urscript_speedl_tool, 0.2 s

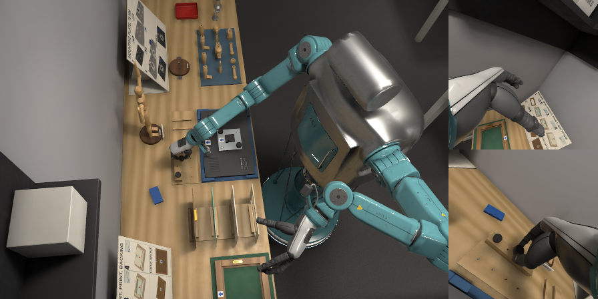R -143 1490 699, 0 100 0, -99 0 -11, 10, tips 15 28 124, 16 63 125, 7 44 65. L 119 982 224, -87 49 4, -1 -11 99, 96, tips 15 12 123, 21 -106 124, 4 -106 125. Base. Camera 1591, 2 90 44, 100 -3 0

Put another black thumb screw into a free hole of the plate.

speedl(in_tool([-0.067, -0.189, -0.017, 0.02, -0.02, -0.19]), a=5) # right
rq_move(255) # right
set_thumb([0.000, 0.000, 0.000]) # right
set_index([0.000, 0.000, 0.000]) # right
set_middle([0.000, 0.000, -0.007]) # right
speedl(in_tool([0.000, 0.000, 0.000, 0.00, 0.00, 0.00]), a=5) # left
rq_move(0) # left
set_thumb([0.000, 0.000, 0.000]) # left
set_index([0.000, 0.000, 0.000]) # left
set_middle([0.000, 0.000, 0.000]) # left
set_base([0.000, 0.000, 0.00])
